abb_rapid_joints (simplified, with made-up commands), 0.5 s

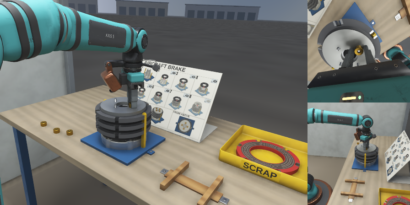R joints 10 -2 100 0 81 -136, 629 -100 174, 0 0 -100, -81 -59 0, 31. Camera -147 -336 482, 92 18 -35, 21 -98 4
MoveAbsJ [10.0,-1.9,100.4,-0.1,81.4,-136.3], v10, fine, tool0;
g_MoveTo 30.8;

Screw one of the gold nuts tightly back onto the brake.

MoveAbsJ [10.0,-1.9,100.4,0.0,81.4,-129.9], v10, fine, tool0;
g_MoveTo 0.0;
